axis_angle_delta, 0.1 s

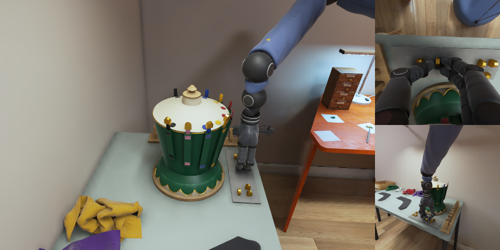R 634 -93 30, 0 0 -100, -55 84 0, 14, tips 0 -19 177, 15 17 178, -15 17 178. Base. Camera 371 604 619, 51 -69 -52, -79 -61 3

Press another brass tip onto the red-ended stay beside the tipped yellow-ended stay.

position: 0.0 0.0 0.0; rotation: -0.47 -0.82 0.32 0.1; gripper: 1.3; thumb: 0.0 0.0 0.0; index: 0.0 0.0 0.1; middle: 0.0 0.0 0.0
base: 0.0 0.0 0.0
